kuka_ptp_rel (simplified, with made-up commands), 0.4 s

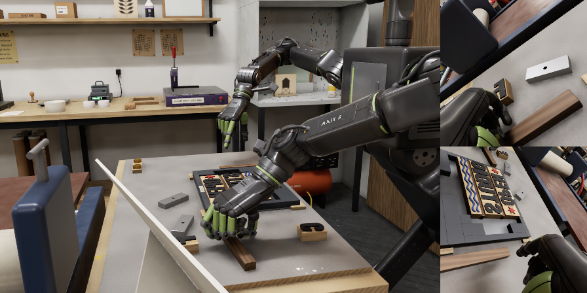R joints 134 73 -143 127 89 -37 6, 397 -237 89, 0 0 -100, 71 70 0, 71, tips 15 -12 123, 15 106 124, 7 43 74, -10 40 66, -21 39 59. L joints 101 53 -124 113 38 -56 92, 523 255 17, 10 2 -99, -98 -15 -10, 18, tips 17 -24 106, 17 -70 107, 7 -43 74, -10 -40 66, -21 -39 60. Torso joints 382. Base. Camera 657 906 386, -17 -95 -26, -98 18 -2

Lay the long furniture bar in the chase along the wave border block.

R: GRIP(71.7)
L: PTP_REL {A1 -0.32, A2 0.04, A3 -0.01, A4 -0.15, A5 -0.33, A6 0.17, A7 0.12}
L: GRIP(10.3)
L: SET_thumb({thumb_x 1.2, thumb_y -6.0, thumb_z -0.9})
L: SET_index({index_x 1.3, index_y 5.9, index_z -1.1})
L: SET_middle({middle_x 0.0, middle_y 0.0, middle_z -1.4})
L: SET_ring({ring_x 0.1, ring_y 0.8, ring_z -1.5})
L: SET_little({little_x -0.2, little_y 0.0, little_z -2.1})
